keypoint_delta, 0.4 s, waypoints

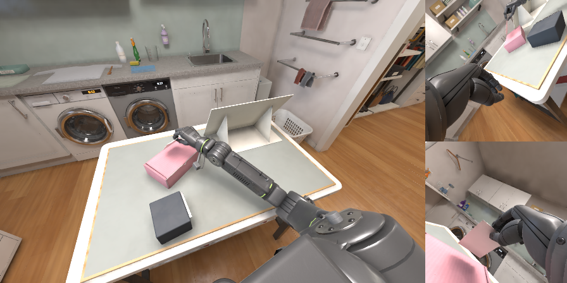R -145 415 477, -67 57 46, -45 -82 35, 0, tips 13 36 103, 19 45 104, 5 45 105, -8 36 47, -18 35 43. L -451 451 15, 3 97 26, -12 26 -96, 5, tips 12 -31 104, 18 -48 105, 3 -48 105, -10 -48 102, -23 -50 91. Base. Head -28 42. Camera 1402, 0 67 74, 100 0 0

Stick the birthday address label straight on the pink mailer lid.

R486509512501501500500501498t501505498i500497499m499498499r500499500l500500500 L500500500501499504500501495t500500500m499501500r500500500l500499500 B500500500 E501500
